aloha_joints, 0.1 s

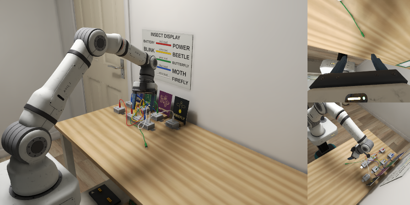R joints -9 42 76 -11 92 -18, 587 38 1002, -47 -27 -84, 49 -87 0, 77. Torso joints 492. Base. Camera -136 -766 1465, 65 66 -37, 71 -71 -1
[-0.154, 0.737, 1.333, -0.193, 1.613, -0.316, 0.70, 0.492, 0.000, 0.000, 0.000]

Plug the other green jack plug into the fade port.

[-0.196, 0.830, 1.295, -0.318, 1.682, -0.413, 0.50, 0.492, 0.000, 0.000, 0.000]
